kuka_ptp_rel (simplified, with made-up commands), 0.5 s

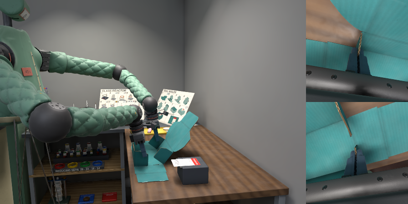R joints 64 39 -87 109 53 -79 70, 725 -97 65, 24 1 -97, 5 -100 0, 2. L joints 80 38 -104 100 66 -69 78, 789 139 68, 18 3 -98, 16 -99 0, 2. Torso joints 765. Base. Camera 790 -1261 503, -2 99 -15, 100 1 -2

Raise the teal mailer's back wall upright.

R: PTP_REL {A1 -0.04, A2 -0.02, A3 -0.03, A4 -0.06, A5 -0.03, A6 0.05, A7 -0.02}
R: GRIP(0.0)
L: PTP_REL {A1 -1.71, A2 1.71, A3 -3.54, A4 9.63, A5 -27.88, A6 -1.07, A7 17.15}
L: GRIP(0.0)
